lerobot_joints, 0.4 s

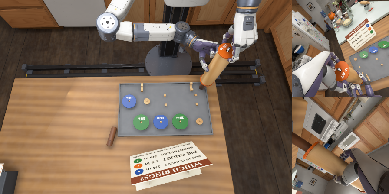R joints 79 32 -98 124 -21 -49 9, 545 59 211, 99 13 0, -13 99 1, 53, tips 15 13 124, 24 81 125, 6 81 125, -10 42 56, -22 42 51. L joints 128 28 -102 101 88 -79 78, 550 57 336, 1 -5 -100, -100 -8 -1, 42, tips 14 -7 119, 15 -84 118, 6 -45 63, -11 -43 56, -22 -42 51. Torso joints 702. Base. Camera 920 -243 880, -35 1 -94, 3 100 0
{"right_j1.pos": 79.3, "right_j2.pos": 32.1, "right_j3.pos": -97.7, "right_j4.pos": 123.5, "right_j5.pos": -20.6, "right_j6.pos": -48.6, "right_j7.pos": 8.7, "right_grip.pos": 55, "right_thumb_x.pos": 14.7, "right_thumb_y.pos": 13.1, "right_thumb_z.pos": 124.4, "right_index_x.pos": 23.9, "right_index_y.pos": 80.7, "right_index_z.pos": 125.4, "right_middle_x.pos": 6.3, "right_middle_y.pos": 81.2, "right_middle_z.pos": 125.5, "right_ring_x.pos": -10.4, "right_ring_y.pos": 42.4, "right_ring_z.pos": 56.1, "right_little_x.pos": -21.9, "right_little_y.pos": 41.9, "right_little_z.pos": 51.0, "left_j1.pos": 128.1, "left_j2.pos": 28.1, "left_j3.pos": -101.6, "left_j4.pos": 100.8, "left_j5.pos": 88.2, "left_j6.pos": -79.1, "left_j7.pos": 78.3, "left_grip.pos": 44, "left_thumb_x.pos": 14.0, "left_thumb_y.pos": -7.5, "left_thumb_z.pos": 118.7, "left_index_x.pos": 15.4, "left_index_y.pos": -83.7, "left_index_z.pos": 117.7, "left_middle_x.pos": 6.1, "left_middle_y.pos": -44.9, "left_middle_z.pos": 63.0, "left_ring_x.pos": -10.5, "left_ring_y.pos": -43.0, "left_ring_z.pos": 55.7, "left_little_x.pos": -22.0, "left_little_y.pos": -41.8, "left_little_z.pos": 50.6, "t1.pos": 701.9, "forward.pos": 0.0, "left.pos": 0.0, "turn_left.pos": 0.0}

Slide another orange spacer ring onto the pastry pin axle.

{"right_j1.pos": 79.3, "right_j2.pos": 32.0, "right_j3.pos": -97.8, "right_j4.pos": 123.5, "right_j5.pos": -20.5, "right_j6.pos": -48.6, "right_j7.pos": 8.7, "right_grip.pos": 40, "right_thumb_x.pos": 19.2, "right_thumb_y.pos": 54.1, "right_thumb_z.pos": 112.5, "right_index_x.pos": 22.1, "right_index_y.pos": 58.6, "right_index_z.pos": 121.5, "right_middle_x.pos": 5.9, "right_middle_y.pos": 62.0, "right_middle_z.pos": 120.5, "right_ring_x.pos": -10.6, "right_ring_y.pos": 42.6, "right_ring_z.pos": 55.9, "right_little_x.pos": -21.2, "right_little_y.pos": 41.1, "right_little_z.pos": 51.7, "left_j1.pos": 128.1, "left_j2.pos": 28.1, "left_j3.pos": -101.6, "left_j4.pos": 100.9, "left_j5.pos": 88.1, "left_j6.pos": -79.1, "left_j7.pos": 78.4, "left_grip.pos": 56, "left_thumb_x.pos": 13.3, "left_thumb_y.pos": 0.7, "left_thumb_z.pos": 124.2, "left_index_x.pos": 14.7, "left_index_y.pos": -93.7, "left_index_z.pos": 125.3, "left_middle_x.pos": 6.1, "left_middle_y.pos": -42.9, "left_middle_z.pos": 69.9, "left_ring_x.pos": -10.5, "left_ring_y.pos": -42.0, "left_ring_z.pos": 59.7, "left_little_x.pos": -22.1, "left_little_y.pos": -40.8, "left_little_z.pos": 53.6, "t1.pos": 701.8, "forward.pos": 0.0, "left.pos": 0.2, "turn_left.pos": 0.0}
